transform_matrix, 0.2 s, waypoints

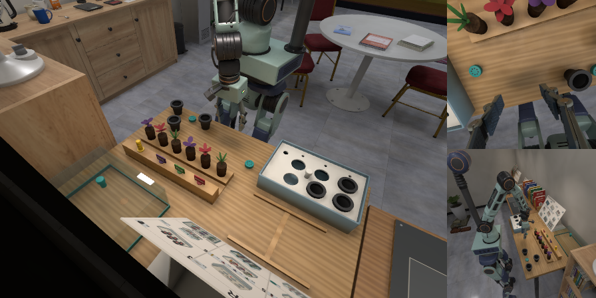R 310 127 127, -13 0 -99, 14 -99 -1, 74. Camera 812 505 644, -53 -43 -73, -65 76 3
matrix: 0.982 0.141 -0.130 0.310 0.141 -0.990 -0.004 0.127 -0.129 -0.014 -0.992 0.127; gripper: 0.074

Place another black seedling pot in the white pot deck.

matrix: 0.981 0.141 -0.132 0.307 0.140 -0.990 -0.012 0.072 -0.132 -0.006 -0.991 0.127
